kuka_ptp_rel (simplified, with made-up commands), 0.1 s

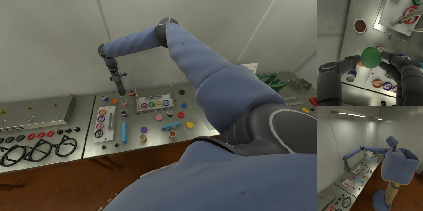R joints 90 19 -113 69 -69 7 -34, 929 -122 167, 2 0 -100, -100 8 -2, 49, tips 0 -36 176, 15 36 178, -15 36 178. Torso joints 929. Base. Head -30 52. Camera 124 -43 887, 53 -31 -79, -50 -86 0

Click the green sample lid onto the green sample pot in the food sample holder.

PTP_REL {A1 0.55, A2 2.02, A3 1.06, A4 4.46, A5 -0.96, A6 -1.09, A7 3.45}
GRIP(34.5)
SET_index({index_x 0.0, index_y 1.0, index_z 0.0})
